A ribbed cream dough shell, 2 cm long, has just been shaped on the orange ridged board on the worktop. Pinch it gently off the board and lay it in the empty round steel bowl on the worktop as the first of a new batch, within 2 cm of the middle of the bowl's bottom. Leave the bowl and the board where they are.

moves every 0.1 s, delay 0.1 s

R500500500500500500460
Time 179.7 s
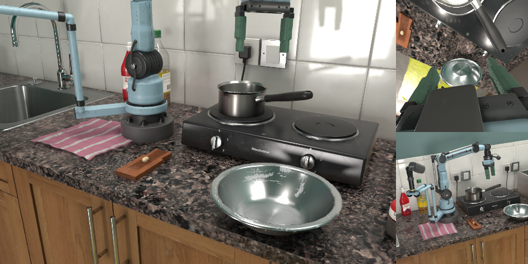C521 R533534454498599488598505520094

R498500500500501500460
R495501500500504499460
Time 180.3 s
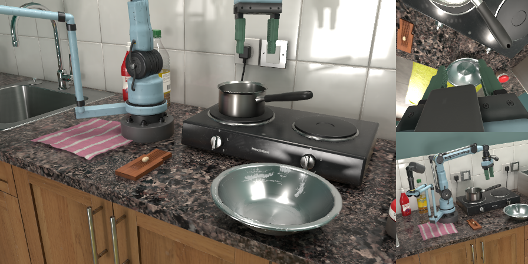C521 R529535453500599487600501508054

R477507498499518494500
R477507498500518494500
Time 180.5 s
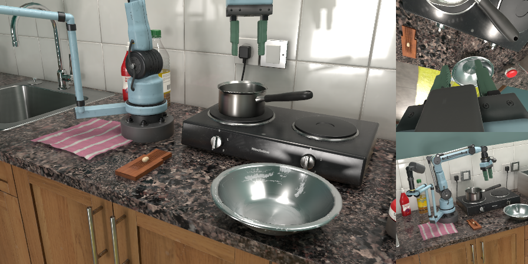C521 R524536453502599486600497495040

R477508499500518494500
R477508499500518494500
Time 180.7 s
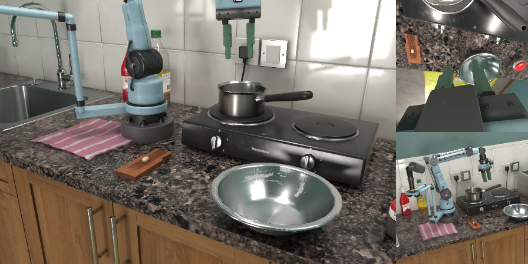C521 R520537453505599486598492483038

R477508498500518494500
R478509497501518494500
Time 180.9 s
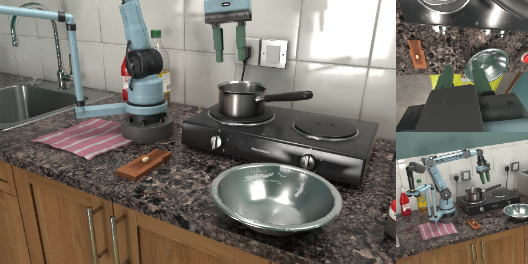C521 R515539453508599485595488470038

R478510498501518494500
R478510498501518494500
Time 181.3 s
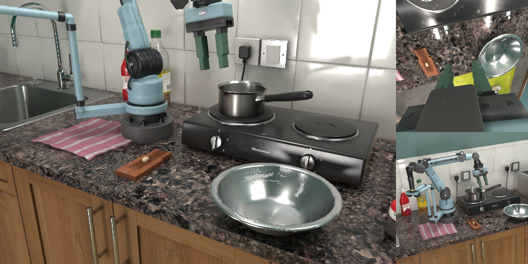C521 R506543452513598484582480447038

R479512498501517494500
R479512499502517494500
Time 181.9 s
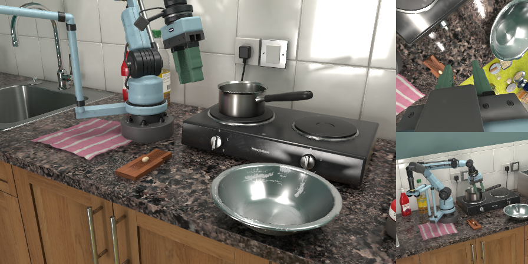C521 R493551451521596480553472420038

R481515499503517493500
R482515498503518493500
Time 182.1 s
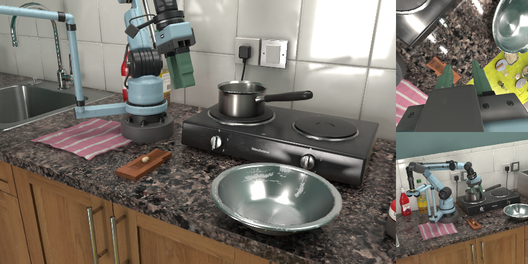C521 R489554451523595480542472414038

R482516498504517493500
R483517499504517493500
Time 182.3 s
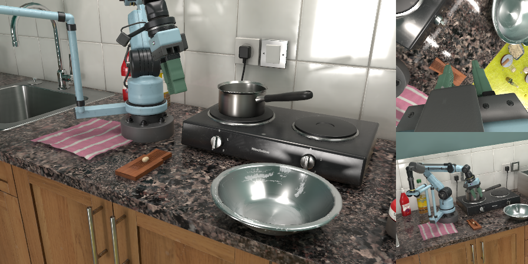C521 R485557451525594479529472408038

R483517499504517493500
R483517498504517493500
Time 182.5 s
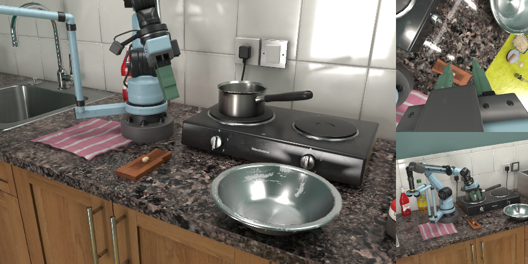C521 R482560450528594478516473405038

R484518498504517493500
R485519499505517493500
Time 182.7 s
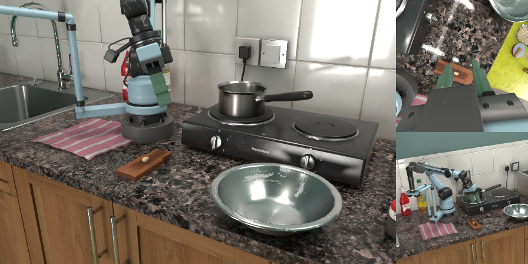C521 R478564450530593478503475403038

R486520499505517492500
R487520499505516492500
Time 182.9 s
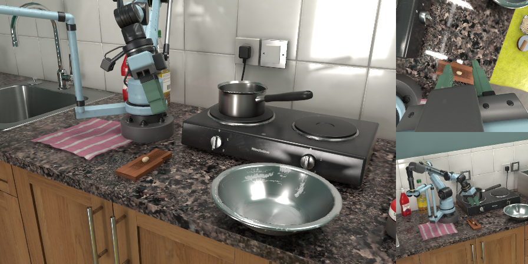C521 R475568450532592477490479403038

R488521499505516493500
R489522499506516493500
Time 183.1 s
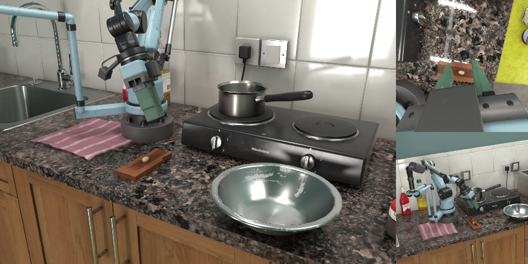C521 R473572450535590476478483404038

R491522499506516493500
R492522499506516493500
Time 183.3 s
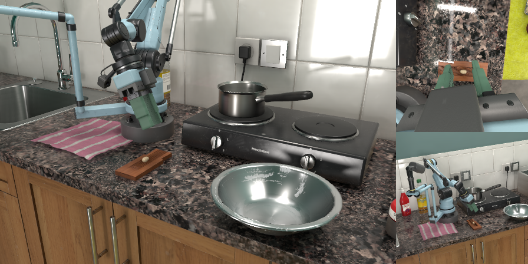C521 R471577450537590476466489407038

R494522499505514494500
R495522499504511495500
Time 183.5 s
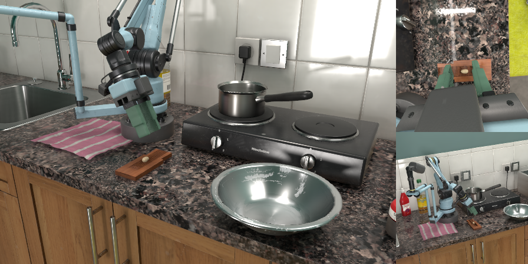C521 R469581449539588475455494411038

R497519500503508496500
R498515500502504498500
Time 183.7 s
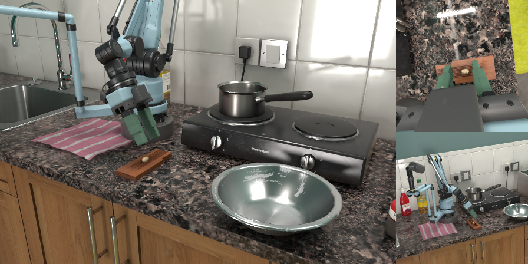C521 R468586449540588474449498414038

R499510500501502499500
hold
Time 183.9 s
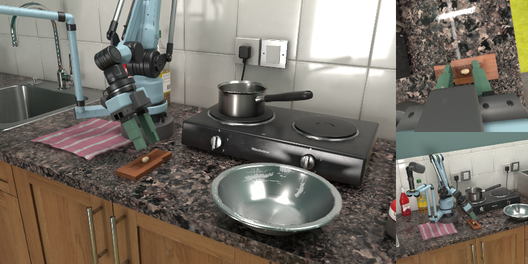C521 R468589449541587474447500415038

hold
hold
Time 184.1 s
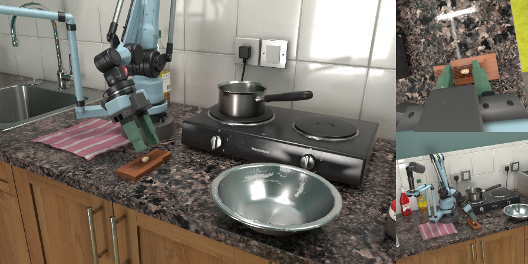C521 R468589449541587474446500416038

R500504500
R500508499500501500500
R499511498
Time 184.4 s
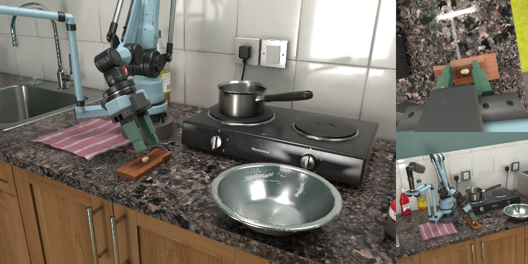C521 R468590449541587474446500416038

R499513499500502500500
R499512500
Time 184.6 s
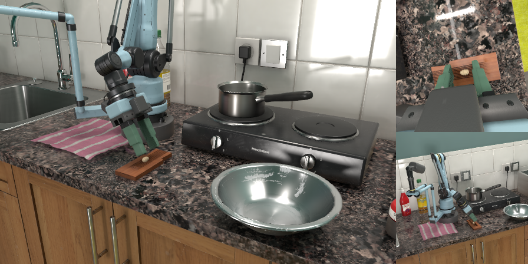C521 R468592449541587473446500416038

R500509500
R500506500
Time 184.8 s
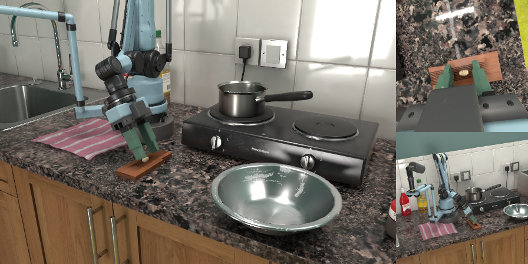C521 R468595449541587473444500417038

R500504500
hold
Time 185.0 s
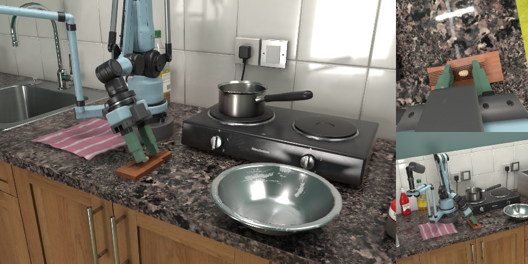C521 R468596449541587473444500417038

hold
hold
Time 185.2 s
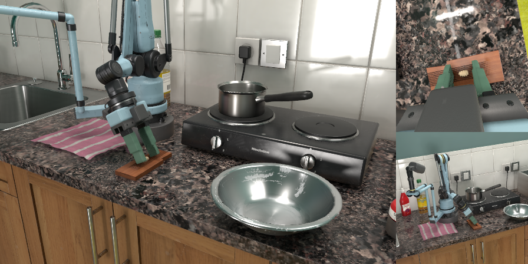C521 R468596449541587473444500417038

R500500500500500500480
hold
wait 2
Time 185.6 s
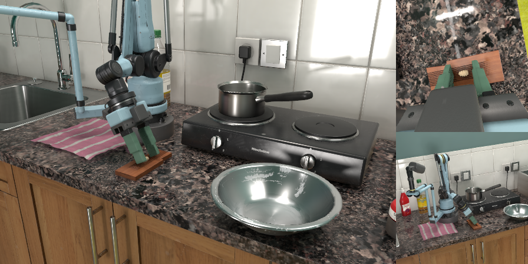C521 R468596449541587473444500417038

hold
hold
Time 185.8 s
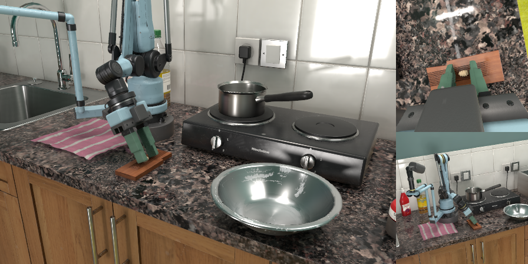C521 R468596449541587473444500417023

hold
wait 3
R500495499
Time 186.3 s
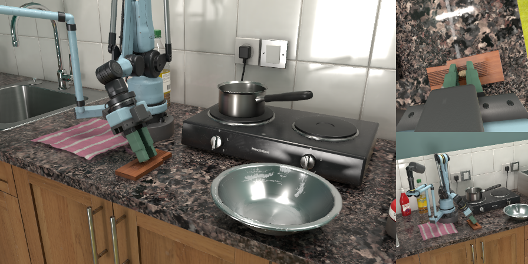C521 R468596449541587473444500417018

R502490498
R507483495500501500500
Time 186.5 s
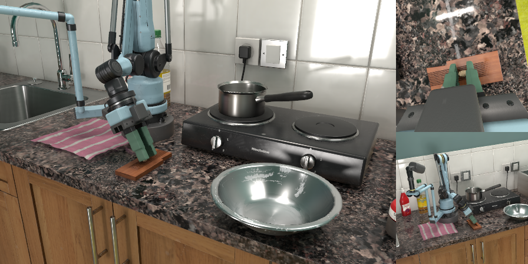C521 R468595448541587473444500417018

R513478490
R522475483500502500500
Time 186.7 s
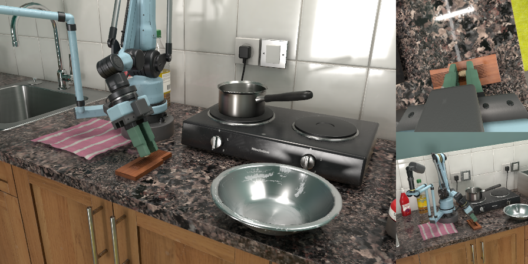C521 R469591447540587473444500417018

R530476475499504499500
R538479470499504499500
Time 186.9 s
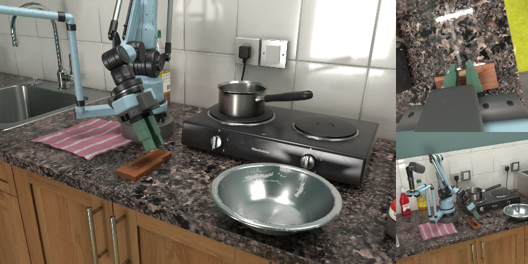C521 R474586443540588472443500418018

R541483467498504499500
R544487465498504498500
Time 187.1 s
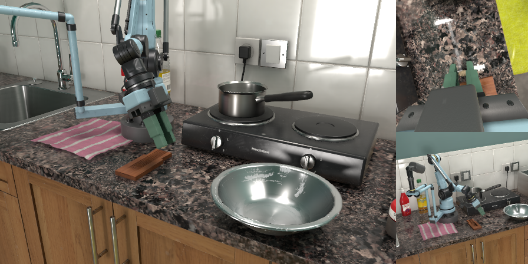C521 R482582437539587471440500420018

R544491464499505498500
R544495464499505498500
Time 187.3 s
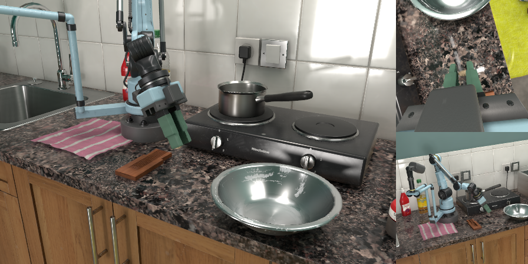C521 R489580431539587469438499421018

R544497464499505498500
R544500464499504498500
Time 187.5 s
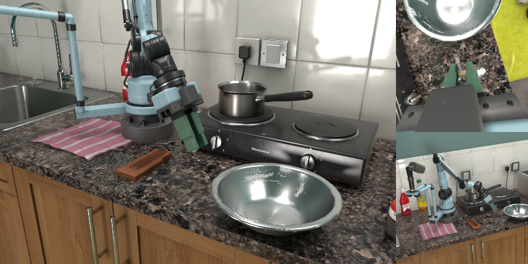C521 R500579422539586467435500424018

R544502464499504499500
R544505464498504499500
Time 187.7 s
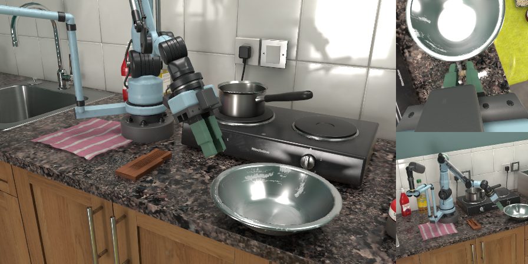C521 R508579415538586465433500426018

R544508465498505498500
R542513466499504498500
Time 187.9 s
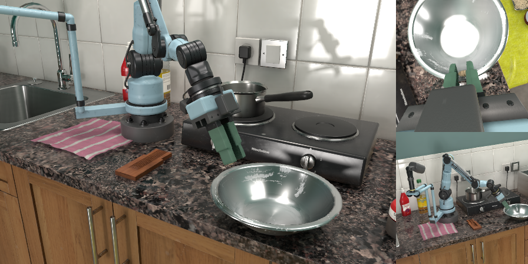C521 R517580407538585463431499428018

R538516469499504498500
R530519475
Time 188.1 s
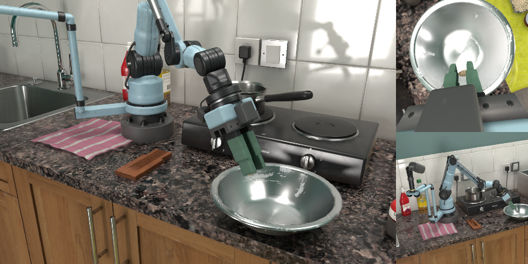C521 R526582401538585462429500430018

R521521482
R512519490
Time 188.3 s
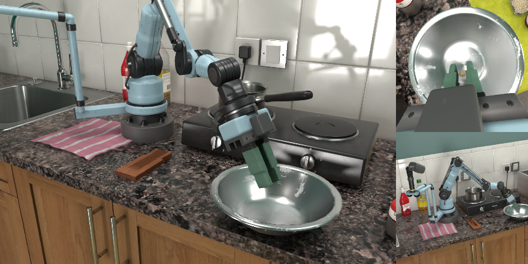C521 R531586396538584461428500431018

R505514495500501500500
R501508498
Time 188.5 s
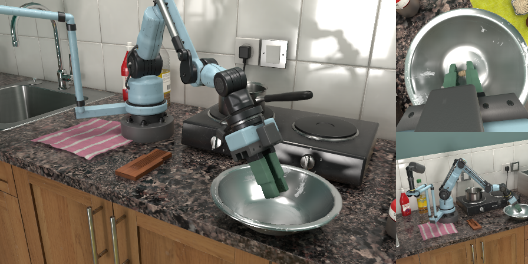C521 R534590394538584461427500431018

hold
hold
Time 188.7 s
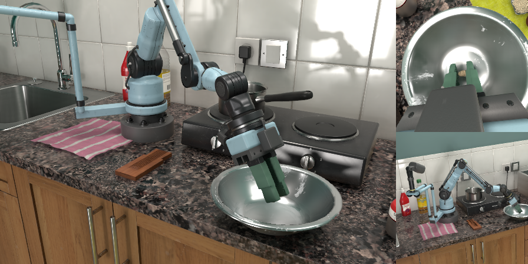C521 R534591394537584461427500432018

hold
R500504500
R500508500
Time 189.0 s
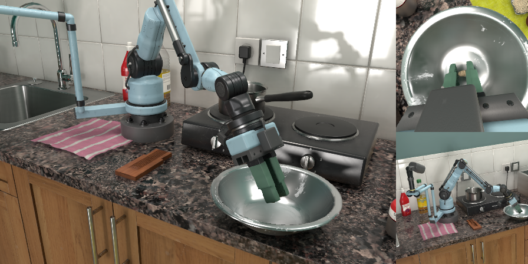C521 R534591394537584461427500432018

R500511500
R500513500
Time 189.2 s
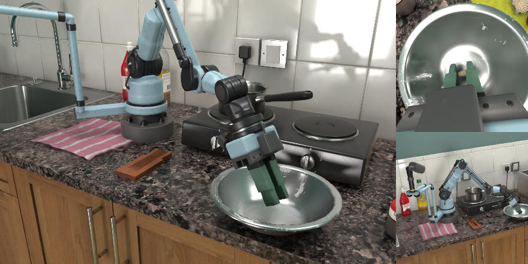C521 R534593394537584461427500432018

R500512500
R500509500
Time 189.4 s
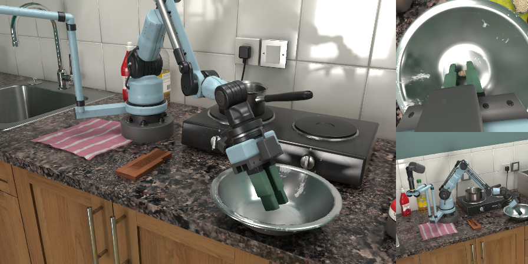C521 R534596394537584460427500432018

R500506500
R500504500
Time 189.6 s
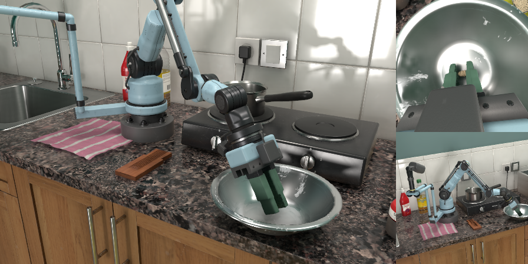C521 R534598394537584460427500432018

hold
R500501500
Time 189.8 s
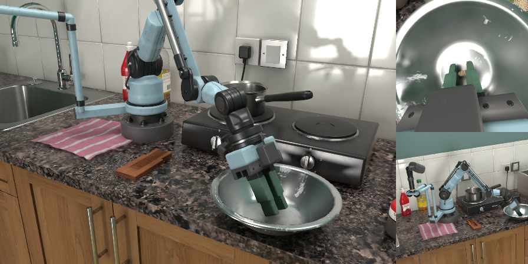C521 R534598394537584460427500432018

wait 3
R500500500500500500526
hold
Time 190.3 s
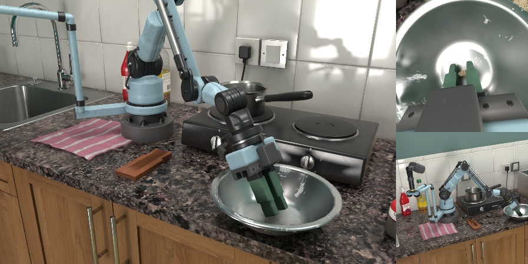C521 R534599394537584461427500432018

hold
hold
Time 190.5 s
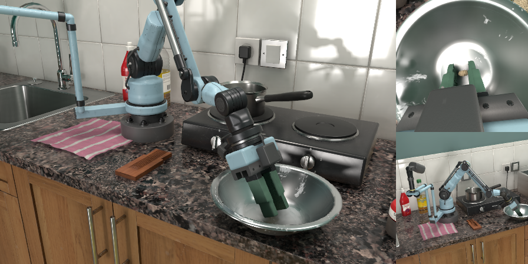C521 R534599394537584461427500432032

hold
hold
